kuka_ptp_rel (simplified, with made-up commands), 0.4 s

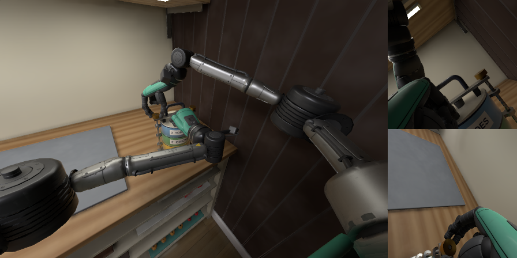R joints 100 35 -79 77 98 -66 -16, 611 -75 196, 0 -1 -100, 55 84 -1, 23, tips 15 26 125, 24 64 126, 6 64 126, -10 40 66, -22 39 59. L joints 85 -9 -92 81 -5 -99 93, 567 -162 164, 70 11 -71, -70 -12 -71, 0, tips 22 -44 80, 17 -50 125, 6 -44 74, -10 -40 66, -23 -39 59. Torso joints 225. Base. Camera 149 -33 461, 74 -32 -59, -36 -93 5

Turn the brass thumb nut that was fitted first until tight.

R: PTP_REL {A1 -0.56, A2 0.09, A3 -0.10, A4 0.19, A5 -0.29, A6 0.49, A7 -0.05}
R: GRIP(3.4)
R: SET_thumb({thumb_x 2.6, thumb_y 25.7, thumb_z -11.1})
R: SET_index({index_x -2.5, index_y -13.0, index_z -4.7})
R: SET_middle({middle_x -0.6, middle_y -12.7, middle_z -6.6})
R: SET_ring({ring_x 0.2, ring_y -0.2, ring_z -4.6})
R: SET_little({little_x 1.3, little_y 1.0, little_z -3.8})
L: PTP_REL {A1 -0.01, A2 0.00, A3 0.01, A4 -0.09, A5 0.02, A6 0.09, A7 0.00}
